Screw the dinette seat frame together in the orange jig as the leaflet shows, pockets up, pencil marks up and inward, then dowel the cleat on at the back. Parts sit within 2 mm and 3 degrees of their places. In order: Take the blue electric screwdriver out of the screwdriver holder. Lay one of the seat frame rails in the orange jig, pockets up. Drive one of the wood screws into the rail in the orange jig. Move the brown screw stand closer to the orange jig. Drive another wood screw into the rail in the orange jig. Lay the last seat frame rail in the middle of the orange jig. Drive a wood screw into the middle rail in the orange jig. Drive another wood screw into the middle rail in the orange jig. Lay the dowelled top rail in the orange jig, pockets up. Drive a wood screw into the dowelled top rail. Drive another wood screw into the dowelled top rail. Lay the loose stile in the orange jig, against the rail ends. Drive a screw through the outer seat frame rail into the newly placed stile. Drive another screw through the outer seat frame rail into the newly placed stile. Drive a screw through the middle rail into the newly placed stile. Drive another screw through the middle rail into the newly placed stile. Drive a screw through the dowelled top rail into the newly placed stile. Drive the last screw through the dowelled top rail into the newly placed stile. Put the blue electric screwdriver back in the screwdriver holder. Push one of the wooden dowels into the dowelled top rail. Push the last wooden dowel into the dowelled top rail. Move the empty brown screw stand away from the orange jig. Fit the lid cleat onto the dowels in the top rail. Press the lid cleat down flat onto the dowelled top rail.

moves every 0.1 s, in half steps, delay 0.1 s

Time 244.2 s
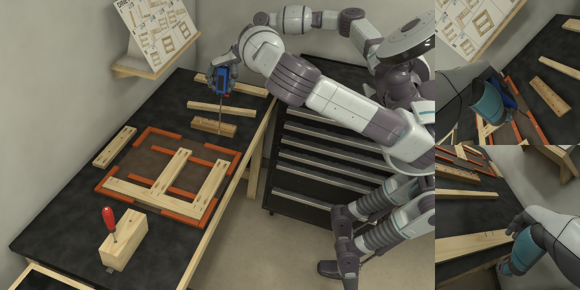C542 R536765708494600499410494458069t521513653i530603654m506603654e667694690 L504722575494595468587489452035t523469653i529413655m505414654e553638469

L419548436452518509500e495514534
L430552440454516508500e495518538
L440550452458516509500e491526535
L450552463460514508500e483548530
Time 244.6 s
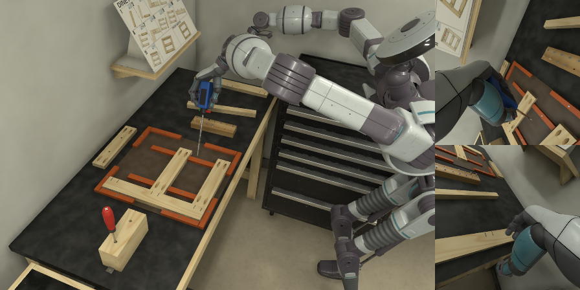C542 R536765708494600499410494458069t521513653i530603654m506603654e667694690 L490732563485579441582477447035t523469653i529413655m505414654e552642475

L458556471460514508500e481558535
L460562478458514509500e480572544
L467568486456514507500e480586550
L472576493454514508500e486586554
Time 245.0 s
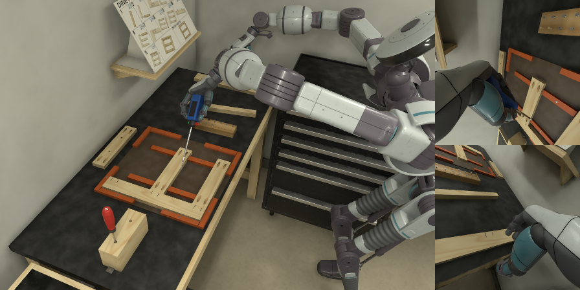C542 R536765708494600499410494458069t521513653i530603654m506603654e667694690 L482743557477561424579466448035t523469653i529413655m505414654e548657483

Re500494500 L476576498454514508500e491588557
L480580499457514509500e492598550
L484588491464512507500e489618527
L486586486472510506500e490618508
